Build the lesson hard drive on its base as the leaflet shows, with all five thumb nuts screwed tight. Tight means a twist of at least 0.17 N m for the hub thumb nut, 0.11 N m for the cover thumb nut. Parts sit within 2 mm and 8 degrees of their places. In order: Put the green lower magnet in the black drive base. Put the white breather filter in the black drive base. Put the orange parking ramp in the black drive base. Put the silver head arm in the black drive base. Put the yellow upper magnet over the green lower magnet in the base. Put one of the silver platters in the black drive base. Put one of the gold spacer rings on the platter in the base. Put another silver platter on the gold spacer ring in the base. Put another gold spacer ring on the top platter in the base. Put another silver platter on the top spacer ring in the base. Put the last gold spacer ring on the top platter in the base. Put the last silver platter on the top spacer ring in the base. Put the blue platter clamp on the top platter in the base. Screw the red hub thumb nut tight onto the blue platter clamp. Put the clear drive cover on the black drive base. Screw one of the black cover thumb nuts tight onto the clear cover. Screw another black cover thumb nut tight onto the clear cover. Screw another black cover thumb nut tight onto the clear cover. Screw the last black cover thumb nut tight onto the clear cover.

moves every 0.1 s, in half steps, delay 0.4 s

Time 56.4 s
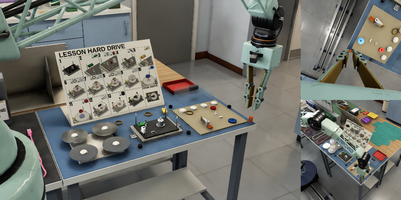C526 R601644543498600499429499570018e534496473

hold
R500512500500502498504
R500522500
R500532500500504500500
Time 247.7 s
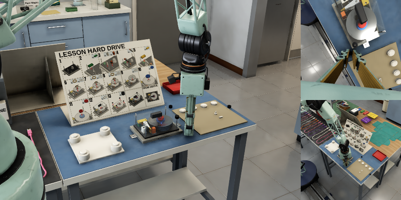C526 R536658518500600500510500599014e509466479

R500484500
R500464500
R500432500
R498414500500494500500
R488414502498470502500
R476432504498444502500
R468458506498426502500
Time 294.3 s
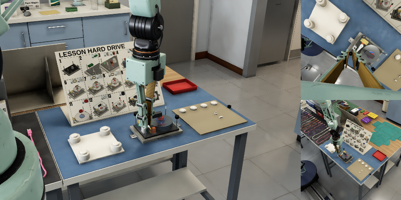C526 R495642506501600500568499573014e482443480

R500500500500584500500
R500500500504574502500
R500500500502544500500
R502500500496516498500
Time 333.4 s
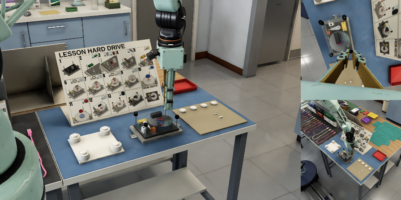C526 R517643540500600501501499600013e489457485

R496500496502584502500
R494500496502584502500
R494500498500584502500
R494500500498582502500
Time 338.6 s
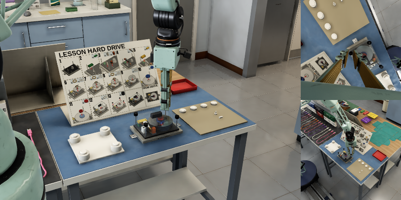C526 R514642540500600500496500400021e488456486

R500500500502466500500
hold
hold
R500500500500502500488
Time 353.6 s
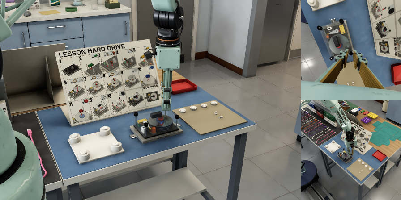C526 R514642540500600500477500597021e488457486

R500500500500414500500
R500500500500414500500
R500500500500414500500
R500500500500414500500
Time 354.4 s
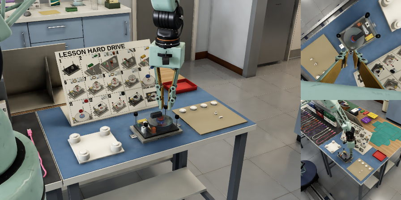C526 R514643540500600500401500517021e487457486

R500500500500414500500
R500500500500414500500
R500500500500414500500
R500500500500416500500
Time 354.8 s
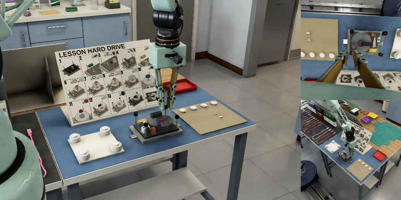C526 R514643540500600500414500448021e487457486

R500500500500442500500
R500500500500476500500
hold
hold
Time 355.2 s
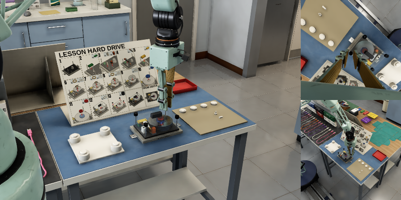C526 R514643540500600500454500411021e487457486

R500500500500500500488
hold
hold
hold
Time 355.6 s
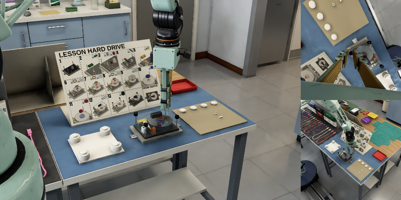C526 R514643541500600500478500402021e487457486

hold
hold
R500500500500514500495
R500500500500546500500
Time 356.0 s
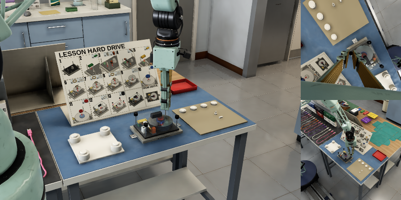C526 R514643540500600500479500402014e487457486

R500500500500572500500
R500500500500582500500
R500500500500584500500
R500500500500586500500
R500500500500586500500
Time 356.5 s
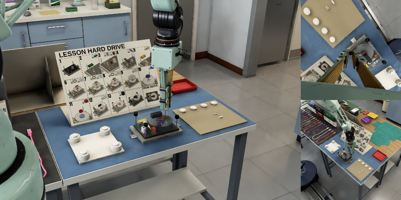C526 R514643540500600500458500409014e487457486

R500500500500584500500
R500500500500584500500
R500500500502584500500
R500500500502586500500
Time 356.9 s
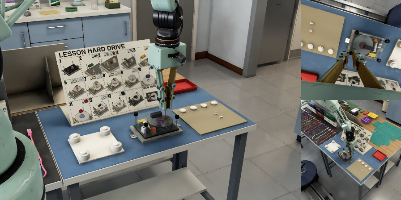C526 R514643541500600500410500457014e487457486

R500500500500584500500
R500500500498584502500
R500500500498584502500
R500500500502586500500
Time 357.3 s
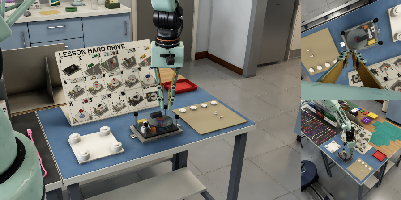C526 R514643540500600501401500517014e487456486

R498500500502586498500
R500500500500586500500
R500500500500584502500
R500500500500584502500
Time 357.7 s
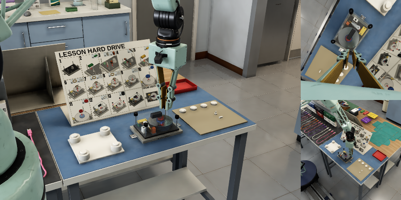C526 R514643540500600500429500571014e488457486

R498500500500584500500
R500500500500584498500
R500500500500584502500
R498500500500586502500
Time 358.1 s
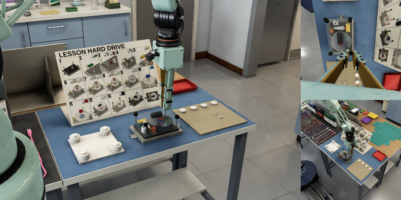C526 R514643540499600500484500599014e488457486

R500500500500586500500
R500500500500584500500
R500500500500584500500
R500500500500586500500
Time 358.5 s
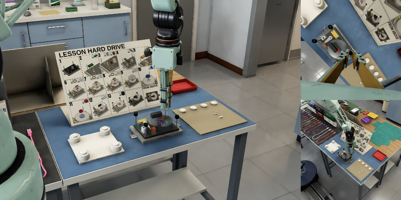C526 R514643540500600500544500590015e488457486

R500500500500586500500
R500500500500572498500
R500500500500540500500
R500500500500514500500
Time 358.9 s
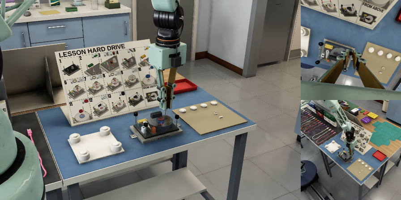C526 R514643540500600500588501548014e488457486

R500500500
hold
R500500500500500500514
R500500500500500500511
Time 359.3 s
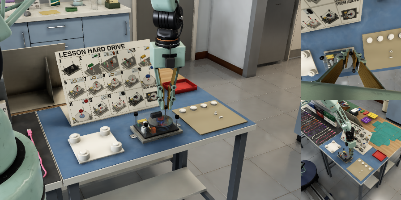C526 R514643540500600500599500517015e488457486

hold
hold
R500494500
R500482500
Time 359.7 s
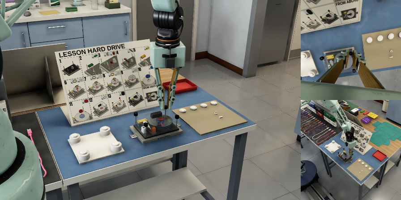C526 R514643540500600500599500516016e488457486

R500466500
R500450496
R504436492
R508426486
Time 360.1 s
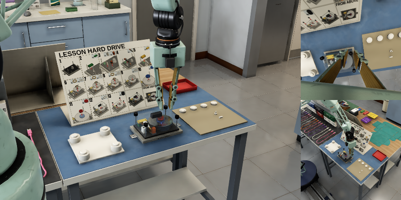C526 R514641541500600500599500516026e487455486

R512424480
R512430474
R512442476
R508460482
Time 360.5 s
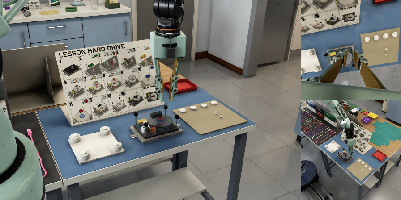C526 R515629539501600501599499516026e485446480

R506478490
hold
R502498500
hold
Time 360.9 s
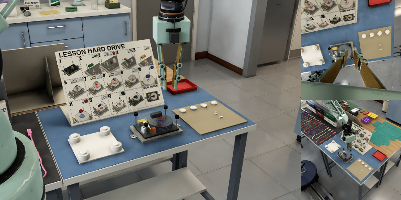C526 R517617535500600501599499516026e485437473

hold
hold
hold
hold
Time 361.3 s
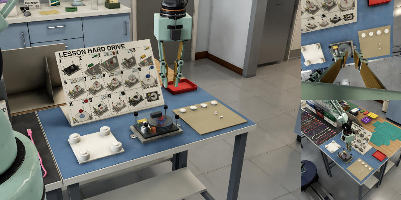C526 R518615534500600500599500516026e485435472

hold
hold
hold
hold
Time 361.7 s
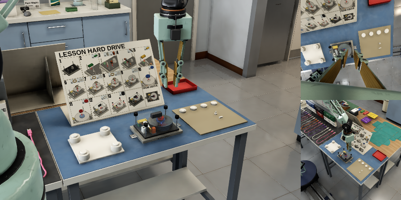C526 R518615534500600500599500516026e485435472

hold
hold
hold
hold
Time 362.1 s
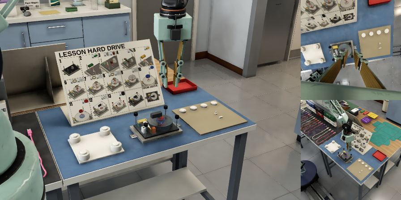C526 R518615534500600500599500516026e485435472

done
